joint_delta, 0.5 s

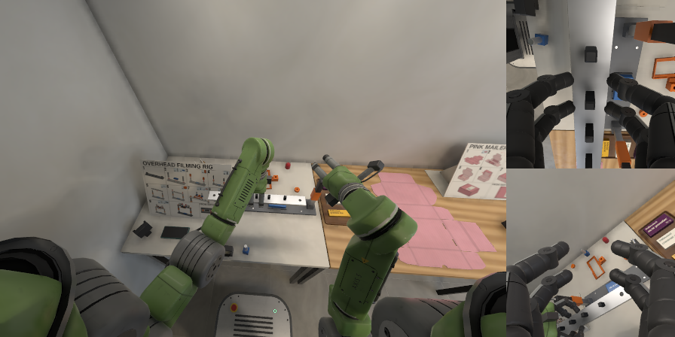R joints -1 -34 52 136 141 114 -88, 458 -198 1255, 87 -1 -50, -33 -77 -55, 45, tips 19 -31 147, 18 30 146, -18 30 146, -18 -30 146. L joints -25 -10 76 48 118 151 -38, 472 14 1049, -1 0 -100, 100 -1 -1, 34, tips 19 24 146, 18 -26 145, -18 -25 146, -18 24 145. Torso joints 826. Base. Camera 109 4 1668, 64 4 -77, 7 -100 0

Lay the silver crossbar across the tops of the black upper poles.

R501513475512500501499499t500500500i500500500m500500500r500500500 L466763392333524471558485t500477491i500533485m500534485r500467485 T504 B500500500
